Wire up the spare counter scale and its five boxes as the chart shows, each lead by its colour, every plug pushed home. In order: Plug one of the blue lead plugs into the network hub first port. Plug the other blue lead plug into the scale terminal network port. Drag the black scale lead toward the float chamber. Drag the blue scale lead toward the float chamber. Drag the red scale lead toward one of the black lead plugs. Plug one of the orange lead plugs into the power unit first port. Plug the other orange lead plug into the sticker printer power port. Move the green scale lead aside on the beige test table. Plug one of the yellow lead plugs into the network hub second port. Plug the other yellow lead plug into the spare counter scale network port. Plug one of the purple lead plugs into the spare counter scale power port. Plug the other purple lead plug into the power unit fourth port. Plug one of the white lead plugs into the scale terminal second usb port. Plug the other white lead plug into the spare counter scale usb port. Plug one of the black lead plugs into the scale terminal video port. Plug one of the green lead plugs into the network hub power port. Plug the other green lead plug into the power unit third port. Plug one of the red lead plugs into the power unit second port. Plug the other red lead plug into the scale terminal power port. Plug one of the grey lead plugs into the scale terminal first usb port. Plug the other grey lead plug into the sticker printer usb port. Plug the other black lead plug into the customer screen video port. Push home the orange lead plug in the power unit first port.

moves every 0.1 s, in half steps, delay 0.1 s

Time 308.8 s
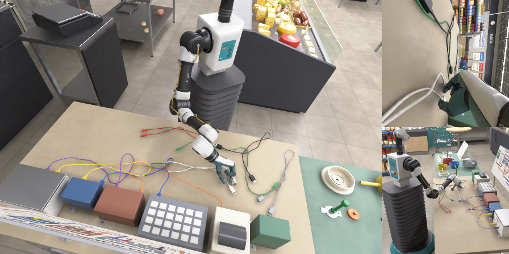C549 R560723364522571433595500532009t515530624i516564625m506543574r490540566l478539560e501698460

R509488505
R510490503
R510492503
R510494503
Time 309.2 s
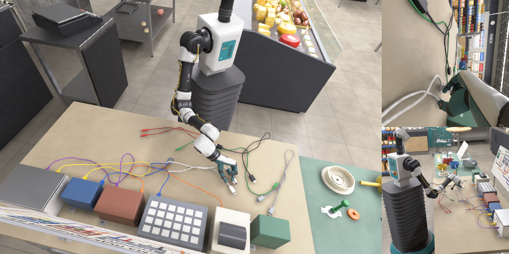C549 R562721364522571433595500532009t515530624i516564625m506543574r490540566l478539560e502698460

R512494504
R514496504
R513498506
R511500506
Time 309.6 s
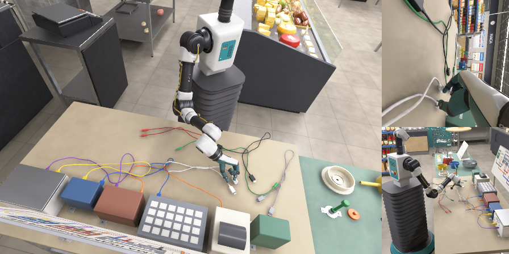C549 R565721364522571433595500532009t515530624i516564625m506543574r490540566l478539560e505698460

R509502505
R508502503
Ri499500500
R502500502
